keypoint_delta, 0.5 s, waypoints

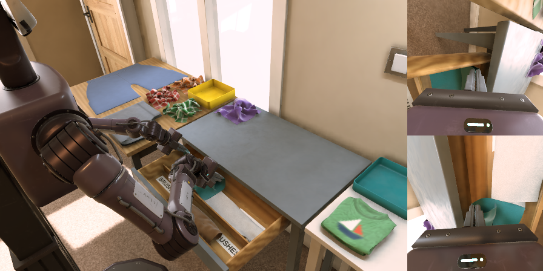R -22 850 857, 52 76 40, -59 66 -47, 2. L -180 846 1056, 47 80 37, 63 -60 49, 3. Base. Camera 1613, -6 59 80, 100 10 0

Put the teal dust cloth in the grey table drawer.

R498519499504496503498503499 L505511503491510493483512486 B500500500
